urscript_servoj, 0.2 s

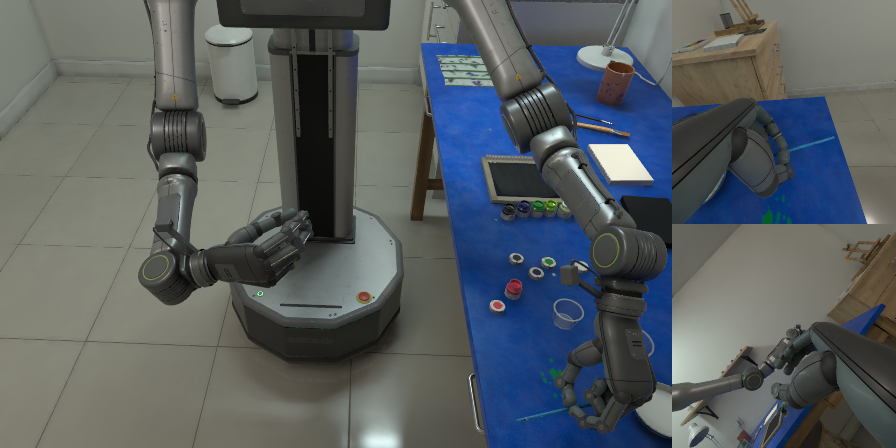R joints 31 0 51 111 -91 -16, 574 20 922, -68 71 18, 73 63 27, 22, tips 18 36 148, 28 76 149, 8 75 149, -12 48 79, -26 46 71. L joints 39 30 48 43 -50 14, 841 445 799, 14 -40 -91, -94 -34 1, 0, tips 21 -44 128, 23 -62 130, 8 -52 80, -12 -49 72, -26 -48 65. Torso joints 753. Camera 1259 119 1536, -74 -3 -67, -4 100 0
servoj([0.5474, 0.0049, 0.8961, 1.9327, -1.5880, -0.2745]) # right
rq_move(205) # right
set_thumb([0.018, 0.036, 0.148]) # right
set_index([0.028, 0.076, 0.149]) # right
set_middle([0.008, 0.075, 0.149]) # right
set_ring([-0.012, 0.048, 0.079]) # right
set_little([-0.026, 0.046, 0.071]) # right
servoj([0.6877, 0.5245, 0.8443, 0.7559, -0.8742, 0.2392]) # left
rq_move(255) # left
set_thumb([0.021, -0.044, 0.128]) # left
set_index([0.023, -0.062, 0.130]) # left
set_middle([0.008, -0.052, 0.080]) # left
set_ring([-0.012, -0.049, 0.072]) # left
set_little([-0.026, -0.048, 0.065]) # left
set_torso([0.753])

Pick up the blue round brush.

rq_move(207) # right
set_little([-0.025, 0.047, 0.071]) # right
servoj([0.6353, 0.5467, 0.9798, 0.8750, -0.9387, 0.2766]) # left
set_thumb([0.021, -0.047, 0.127]) # left
set_index([0.023, -0.060, 0.129]) # left
set_little([-0.025, -0.048, 0.065]) # left
